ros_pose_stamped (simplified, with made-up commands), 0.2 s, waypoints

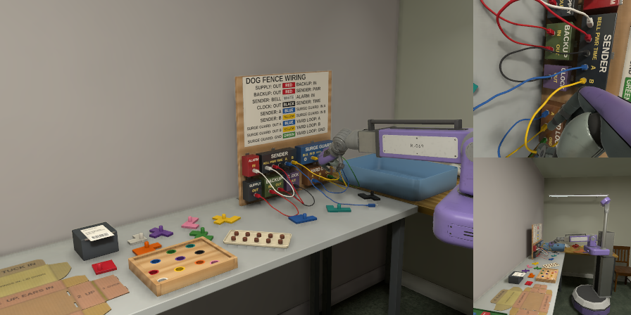R 673 -288 151, 0 -74 -68, 98 12 -13, 7, tips 15 29 122, 15 66 123, 6 37 87, -9 31 78, -19 32 70. Base. Camera -140 1327 626, 62 -75 -22, -77 -63 -3
pose: {position: {x: 0.6734, y: -0.2885, z: 0.1514}, orientation: {x: 0.588, y: 0.702, z: -0.307, w: 0.259}}
gripper: {position: 0.0075}
thumb: {thumb_x: 0.0150, thumb_y: 0.0290, thumb_z: 0.1221}
index: {index_x: 0.0154, index_y: 0.0664, index_z: 0.1227}
middle: {middle_x: 0.0062, middle_y: 0.0366, middle_z: 0.0869}
ring: {ring_x: -0.0087, ring_y: 0.0311, ring_z: 0.0780}
little: {little_x: -0.0185, little_y: 0.0324, little_z: 0.0699}
base: {forward: 0.0000, left: 0.0000, turn_left: 0.000}

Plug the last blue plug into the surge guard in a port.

pose: {position: {x: 0.6298, y: -0.2982, z: 0.1314}, orientation: {x: 0.701, y: 0.592, z: -0.333, w: 0.217}}
gripper: {position: 0.0071}
thumb: {thumb_x: 0.0148, thumb_y: 0.0288, thumb_z: 0.1223}
index: {index_x: 0.0151, index_y: 0.0671, index_z: 0.1227}
middle: {middle_x: 0.0066, middle_y: 0.0362, middle_z: 0.0867}
ring: {ring_x: -0.0087, ring_y: 0.0310, ring_z: 0.0778}
little: {little_x: -0.0182, little_y: 0.0326, little_z: 0.0703}
base: {forward: -0.0001, left: -0.0001, turn_left: 0.000}
